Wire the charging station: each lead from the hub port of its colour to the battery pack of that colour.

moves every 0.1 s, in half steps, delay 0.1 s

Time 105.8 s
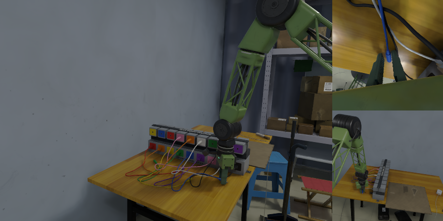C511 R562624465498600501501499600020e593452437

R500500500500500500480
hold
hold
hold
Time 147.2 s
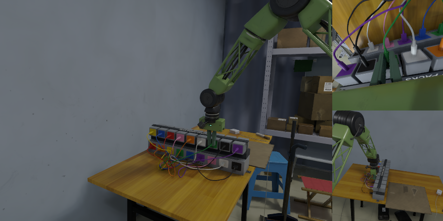C511 R557595500506599508416500554019e604445439

hold
R498496498
R496480496
R494460490498500502540
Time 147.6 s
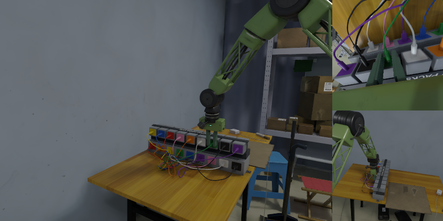C511 R556594499506599509416500554020e605444437

R489444481498500502540
R485438475500500500540
R478434465500500500540
R474434457500500500540
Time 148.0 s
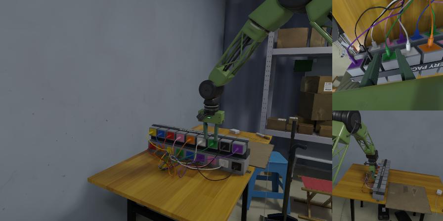C511 R553582495505600508416500554053e608437429

R472438457500500500540
R476446463500500500529
R481460471
R487472481
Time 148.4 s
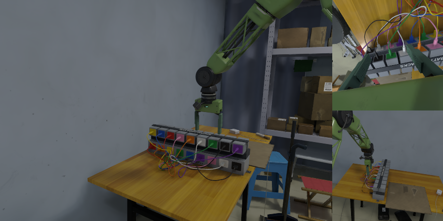C511 R548569486505600509416500554104e609431420

R494486492
hold
hold
hold
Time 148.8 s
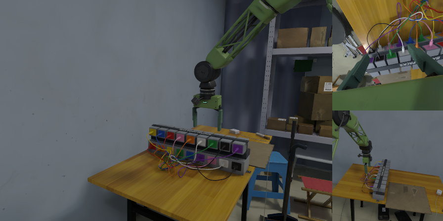C511 R547566484505600508416500554104e610430419

hold
hold
hold
hold
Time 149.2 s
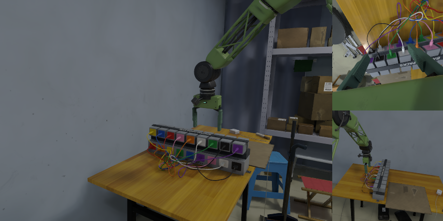C511 R547567484505600508416500554104e610430419

hold
hold
hold
hold
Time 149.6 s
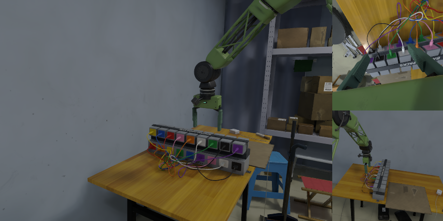C511 R547567484505600508416500554104e610430419

done
